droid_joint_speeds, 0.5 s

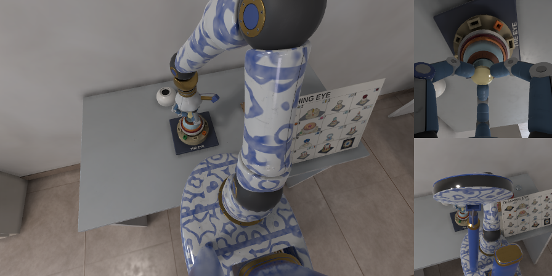R joints 11 20 29 127 -16 37 -102, 403 90 136, 0 -1 -100, -67 74 0, 25, tips 0 -22 132, 17 9 132, -17 10 131. Torso joints 579. Base. Head -15 64. Camera 0 135 762, 42 -11 -90, -26 -97 0

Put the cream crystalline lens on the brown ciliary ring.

[-0.12, 0.05, -0.07, 0.02, -0.14, -0.07, 0.17, 0.93, 0.000, 0.000, 0.000, 0.000, 0.000, 0.000, -0.002, -0.002, 0.001, 0.000, 0.000, 0.000, 0.000, 0.00, 0.00]
